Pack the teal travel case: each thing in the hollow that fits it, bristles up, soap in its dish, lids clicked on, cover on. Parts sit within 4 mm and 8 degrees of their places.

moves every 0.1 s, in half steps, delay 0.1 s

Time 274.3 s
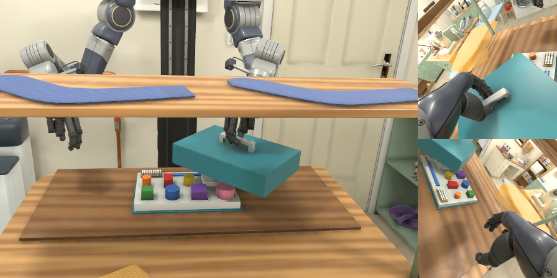C521 R411594498500600500566500425059t515510625i524583626m506584626r490541566l479539559e394586578 L521586492500600500554500584011t515467624i524442625m506441625r490457556l478458551e549583571

L444500504500464500500
L444504504500462500500
L444506506500462500500
L444510506500464500500
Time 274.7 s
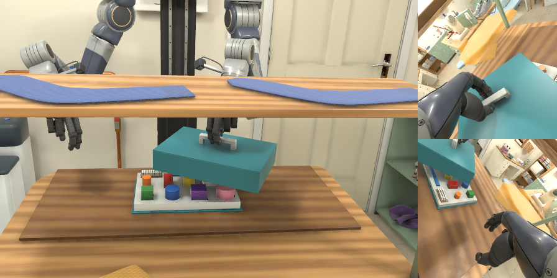C521 R411594498500600500566500425059t515510625i524583626m506584626r490541566l479539559e394586578 L508587493500600500529500596011t515467624i524442625m507441625r490457556l478458551e543585571

L444516506500464500500
L448524505500466500500
L457534505500470500500
L465540504500476500500
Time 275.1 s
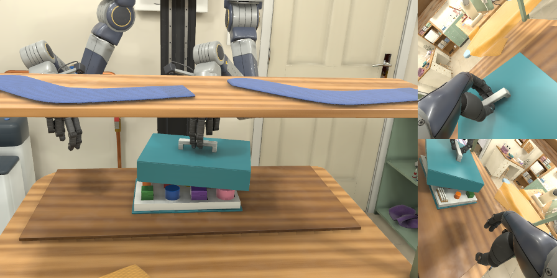C521 R411594498500600500566500425059t515510625i524583626m506584626r490541566l479539559e394586578 L496591494500600500502500600011t515467624i524442625m507441625r490457556l478458551e536585570

L477540504498484500500
L489536504498492500500
L497520504
L502504502
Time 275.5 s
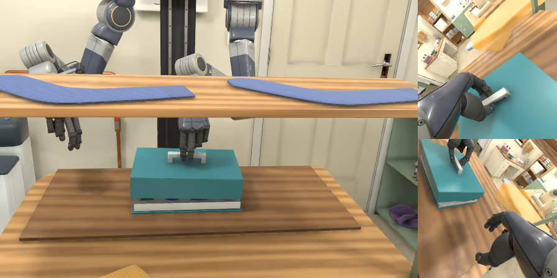C521 R411594498500600500566500425059t515510625i524583626m506584626r490541566l479539559e394586578 L490601494501600500488500599011t515467624i524442625m507441625r490457556l478458551e533587573

hold
hold
L502500502500498500500
L502504500498494498500
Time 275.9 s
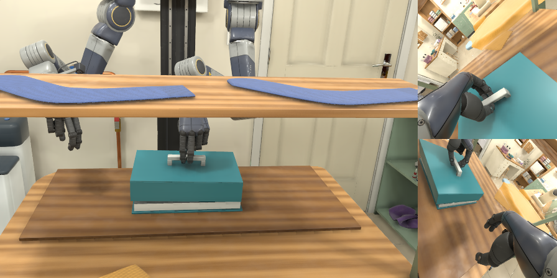C521 R411594498500600500566500425059t515510625i524583626m506584626r490541566l479539559e394586578 L490601494501600500488500599011t515467624i524442625m507441625r490457556l478458551e533587573

L502510502t503481494
L502512502
L502516502
L502516502
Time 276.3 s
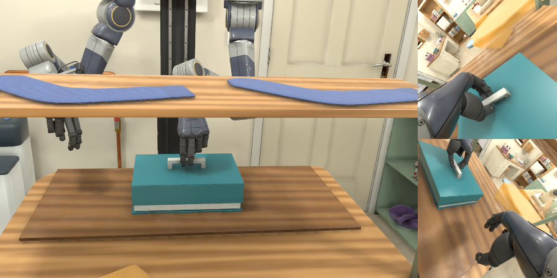C521 R411594498500600500566500425059t515510625i524583626m506584626r490541566l479539559e394586578 L490604494502600499486501599011t515467624i524442625m507441625r490457556l478458551e533587574

L501510504t503483494i498510496m499508496
hold
Li498510497
hold
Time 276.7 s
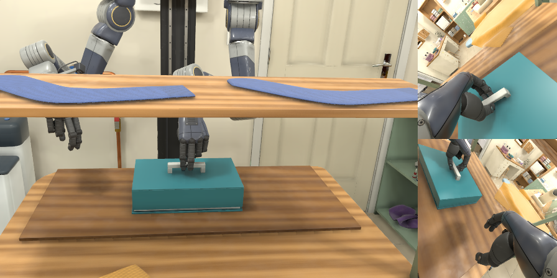C521 R411594498500600500566500425059t515510625i524583626m506584626r490541566l479539559e394586578 L490607494502600499486501599011t515467624i524442625m506441625r490457556l478458551e533588575

L502500502t502487496i498507498m500506498
L502506500t501496499i499503499m500502499
L502510502t500501500i500499500m500499500
Lt500502500i501498500m500498500
